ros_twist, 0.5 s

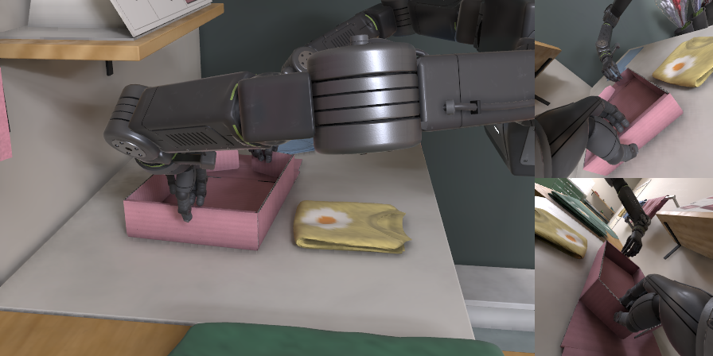R 480 -158 43, 13 28 -95, 40 86 31, 0, tips 13 34 104, 20 45 106, 3 44 106, -10 44 101, -23 40 92. L 547 139 68, 0 -16 -99, 9 98 -16, 27, tips 13 -19 104, 17 -60 105, 4 -59 104, -10 -60 103, -23 -62 91. Base. Camera 326 925 429, 13 -92 -37, -99 -14 -1

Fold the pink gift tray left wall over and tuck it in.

right_twist: {linear: {x: 0.000, y: 0.000, z: 0.000}, angular: {x: 0.00, y: 0.00, z: 0.00}}
right_gripper: {position: 0.003}
right_thumb: {thumb_x: 0.000, thumb_y: -0.036, thumb_z: 0.013}
right_index: {index_x: 0.005, index_y: 0.027, index_z: 0.008}
right_middle: {middle_x: -0.001, middle_y: 0.011, middle_z: 0.004}
right_ring: {ring_x: 0.001, ring_y: 0.007, ring_z: 0.001}
right_little: {little_x: 0.000, little_y: 0.006, little_z: 0.000}
left_twist: {linear: {x: -0.001, y: 0.000, z: 0.006}, angular: {x: 0.00, y: 0.00, z: 0.00}}
left_gripper: {position: 0.030}
left_thumb: {thumb_x: 0.000, thumb_y: 0.000, thumb_z: 0.000}
left_index: {index_x: 0.000, index_y: 0.000, index_z: 0.000}
left_middle: {middle_x: -0.002, middle_y: -0.004, middle_z: 0.003}
left_ring: {ring_x: 0.000, ring_y: 0.000, ring_z: 0.000}
left_little: {little_x: 0.000, little_y: 0.000, little_z: 0.000}
cmd_vel: {linear: {x: 0.000, y: 0.000}, angular: {z: 0.000}}
